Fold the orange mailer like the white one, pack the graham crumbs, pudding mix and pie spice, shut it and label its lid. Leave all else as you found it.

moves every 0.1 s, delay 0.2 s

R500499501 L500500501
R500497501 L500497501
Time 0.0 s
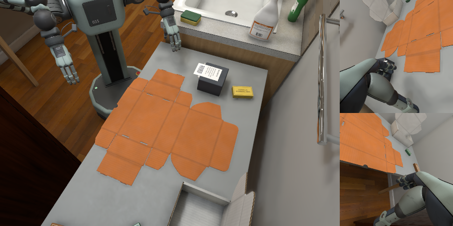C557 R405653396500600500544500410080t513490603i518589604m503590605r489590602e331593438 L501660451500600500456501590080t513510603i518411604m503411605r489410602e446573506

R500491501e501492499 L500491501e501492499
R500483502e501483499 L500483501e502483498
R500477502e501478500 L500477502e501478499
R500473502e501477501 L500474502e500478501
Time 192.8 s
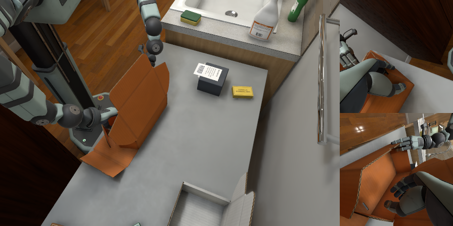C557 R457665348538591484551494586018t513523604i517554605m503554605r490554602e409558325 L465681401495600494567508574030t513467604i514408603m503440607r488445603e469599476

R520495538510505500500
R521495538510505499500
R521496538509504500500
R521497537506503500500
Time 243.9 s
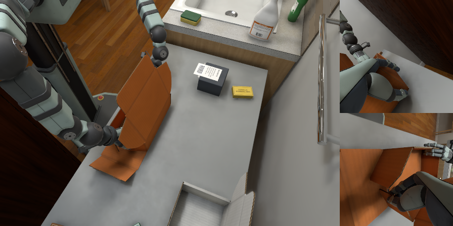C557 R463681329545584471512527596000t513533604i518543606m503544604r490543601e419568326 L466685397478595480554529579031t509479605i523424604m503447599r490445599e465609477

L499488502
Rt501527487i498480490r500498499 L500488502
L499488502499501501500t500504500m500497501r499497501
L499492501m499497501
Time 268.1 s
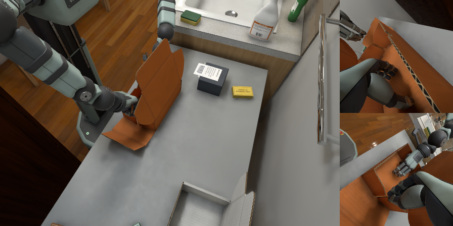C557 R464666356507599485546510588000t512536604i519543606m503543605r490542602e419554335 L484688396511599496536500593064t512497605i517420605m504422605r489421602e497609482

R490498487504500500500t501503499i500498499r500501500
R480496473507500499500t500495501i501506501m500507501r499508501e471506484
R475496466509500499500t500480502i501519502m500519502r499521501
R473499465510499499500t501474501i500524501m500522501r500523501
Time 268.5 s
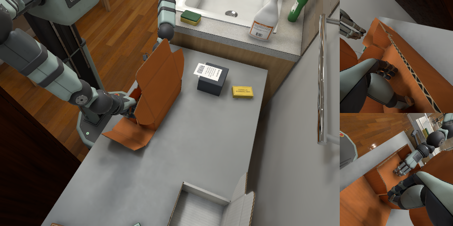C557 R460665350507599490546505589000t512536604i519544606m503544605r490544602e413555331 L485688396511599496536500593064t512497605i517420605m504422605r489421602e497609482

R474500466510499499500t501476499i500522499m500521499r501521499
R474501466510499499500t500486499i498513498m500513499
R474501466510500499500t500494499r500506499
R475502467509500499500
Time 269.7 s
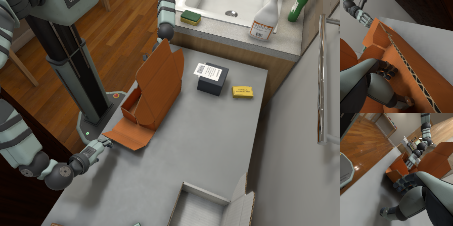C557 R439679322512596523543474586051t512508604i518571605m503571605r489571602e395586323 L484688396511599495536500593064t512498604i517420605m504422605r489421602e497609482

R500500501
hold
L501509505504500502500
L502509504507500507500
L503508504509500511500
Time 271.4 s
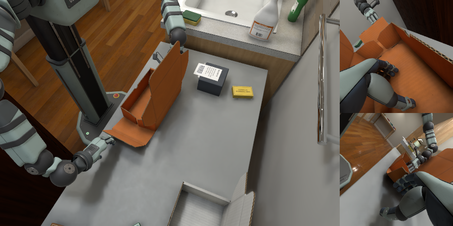C557 R442681328514595528542469585051t512508604i518571605m503571605r489571602e395589323 L486687395478597511538498593065t513500604i518422605m504422605r489421602e495607469

R506486515506500497500
R507484515506500497500 Lm498497502
R507484515505500497500
R507485515505500498500
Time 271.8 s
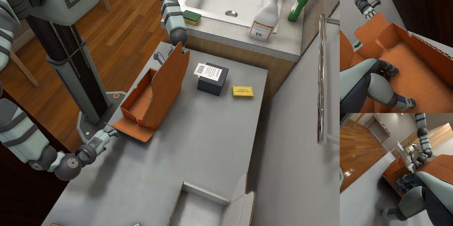C557 R444676334518592535541461582051t512508604i518571605m503571605r489571602e394587323 L486687395477597511538498592065t513500604i518422605m504422605r490421602e494607469

R508486516505500498500m501500500 Lr500501501
R509488518505500498500
R509489519505500497500 Lm498496501
R509491519505500497500
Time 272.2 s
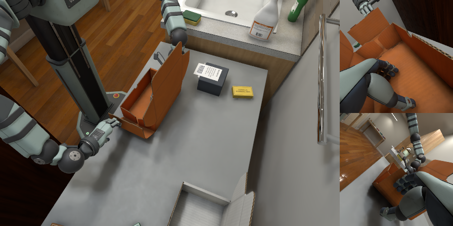C557 R448670341521589541540453579051t512508604i518571605m504571605r489571602e393585323 L486687395477597511538498592065t513500604i518422605m503422606r489421602e494607469

R509493519505500497500
R509496519506500497500
R510498520507500497500 Lm498495501
R510500520506500497500 Lr501502500
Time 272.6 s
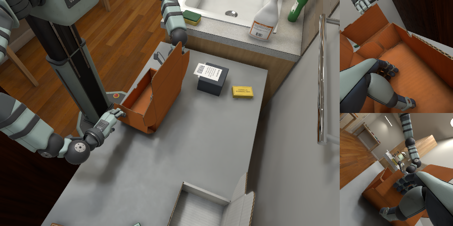C557 R452667349525584549537445575050t512508604i518571605m504571605r489571602e393586323 L486687395478597511538498592065t513500604i518422605m503422606r489421602e494607469

R510501520506500497500
R509503519505500498500 Lm498495500
R508504517504500498500
R505503511m499500500
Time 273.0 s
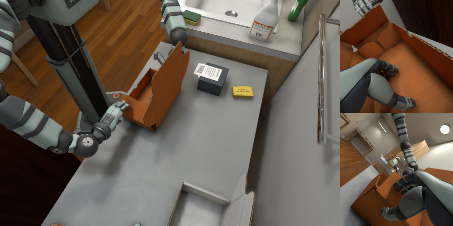C557 R457667359529577557534437569050t512508604i518571605m504571605r489571602e395592324 L486687395477597511538498592065t513500604i518422605m503422605r490421602e494607469

hold
Lm498495501r500502501
Rm500501500
R501501501
R501505503499500501500
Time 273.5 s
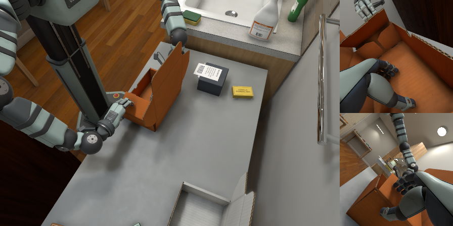C557 R458668361529576558534435568051t512508604i518571605m503571605r489571602e396594324 L486687395478597511538498592066t513500604i518422605m503422605r490421602e494607469

R501509504498500501500m500501501
R501511504497500502500m500500501e503502501 Lr499502501
R501511504495500503500 L497509506504500499500
R501510503493500503500m500498500 L497510506501500494500
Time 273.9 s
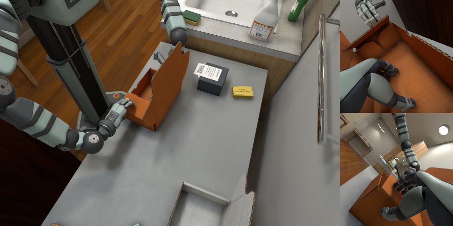C557 R458671362528578556535438570052t512508604i518571605m503573606r489571602e397595325 L486687395478597511538498592066t513500604i518422605m503422605r490420602e494607469

R500509502493500503500i500499500 L496511506499500489500m499495502
R500506501m500497500 L496510507498500487500m499494502r500502501
L497510506497500486500
R500501500m500497500 L497511505497499486500r500499500
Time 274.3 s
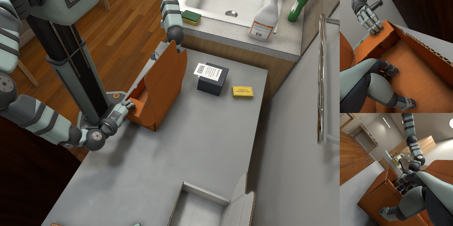C557 R458675362526583549537445575052t512508604i518572605m503572606r489571602e400592325 L485688396491599505538499593066t513500604i518422605m503421605r489422603e496608475

Ri500498500 L497510505497499487500e498509512
L499510505500500492500
L500509504502500497500r500499499
Rm501498499
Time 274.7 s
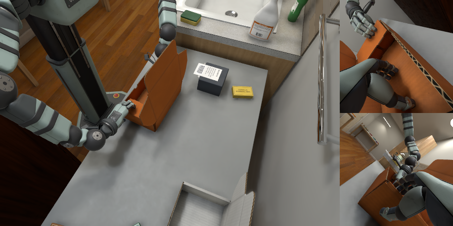C557 R458675362526583549537445575051t512508604i518571605m503571606r489571602e400592325 L485688396508600496537501593066t512500605i518421605m503420605r489421603e496610482

Lm499496501
hold
hold
R500504501495500503500
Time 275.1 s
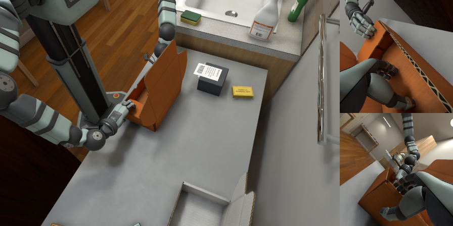C557 R458675362525583549537445575050t512508604i518571605m504570605r489571602e400592325 L485688396508600496537501593066t513500604i518421605m503421605r489421602e497610482

R500507501491500505500
R501507501489500506500m500499501 Li500500501
R500508501489500506500
R499508500492500505500i500498501
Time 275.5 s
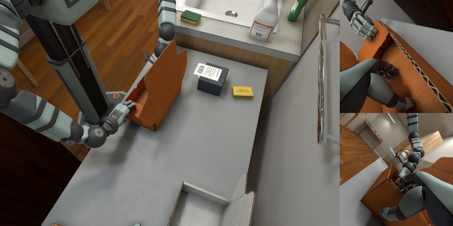C557 R458676362521589540539455580052t512508604i518572605m504573605r489572602e403587325 L485688396508600496537501593066t512500604i518421605m503421606r489421602e496610482

Ri500497501 Lm500497501
Rm500496500
hold
Ri500496500 Lm500498500
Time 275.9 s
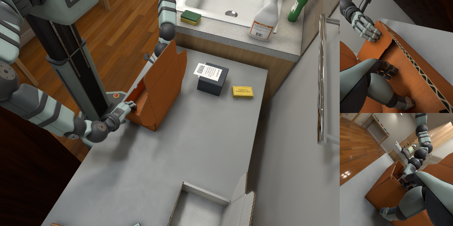C557 R458678362517592534541462583052t512508604i518572606m504572606r489572602e405584325 L485688396508600496537501593066t513500605i518421606m503420606r489421602e497610482

Rt500503500i500501500m500498500r500498500 Li500500499
Rt500506501i500502500m500499500r500495500
Rm500500499
Rt500504500i500502500r501500500 Li500501500m500499500
Rt500503500r501500500
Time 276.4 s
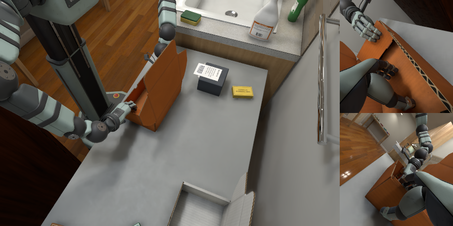C557 R458678362517592534541462583049t512512605i518574606m503573605r489571602e405584325 L485688396508600496537500593067t513500604i518421605m503420605r489421602e497610482

Rt500504500i500502500m500500501 Lm500499501
Rm500500501r499500500
Rt500504500i500502500r499500500 Lm500499501
Rt500504500
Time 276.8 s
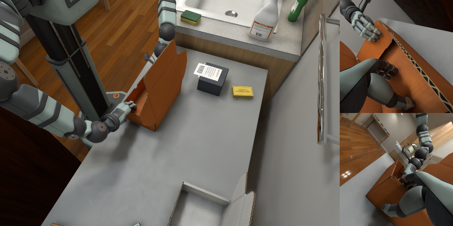C557 R458678362517593534541462583046t513516605i518576606m503575605r489573602e405584325 L485688396508600496537500593067t513501604i518421605m503421605r489421602e497610482

Rt500504500i500502500m500499500 Li499501501m500499501
Rt500504500m500499500r501500500
Rt500504500i500502500 Lt499499500
Rt500504500m500499500
Rt500504500i500502500m500499500
